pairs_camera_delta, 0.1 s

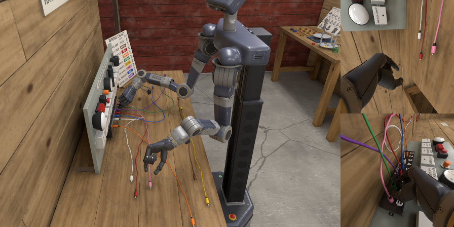R -316 -49 1725, -75 59 29, 8 52 -85, 8, tips 15 31 124, 16 63 126, 6 44 72, -10 40 63, -21 40 57. L -76 227 1092, -28 92 -27, 93 19 -31, 13, tips 15 -27 124, 15 -67 125, 7 -44 74, -10 -40 66, -21 -39 60. Base. Camera 1733, 0 -85 -52

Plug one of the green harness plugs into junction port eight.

R: position x=+2 y=+5 z=+3 rotation rx=-0.1 ry=-0.1 rz=+1.2 grip=+1 thumb thumb_x=+0 thumb_y=+0 thumb_z=+0 index index_x=+0 index_y=+0 index_z=+0 middle middle_x=+0 middle_y=+0 middle_z=+2 ring ring_x=+0 ring_y=+1 ring_z=+2 little little_x=+0 little_y=+0 little_z=+2 | L: position x=+0 y=+0 z=+0 grip=+1 thumb thumb_x=+1 thumb_y=+1 thumb_z=+1 index index_x=+0 index_y=+0 index_z=+0 middle middle_x=+0 middle_y=+0 middle_z=-1 ring ring_x=+0 ring_y=+0 ring_z=-1 little little_x=+0 little_y=+0 little_z=+0
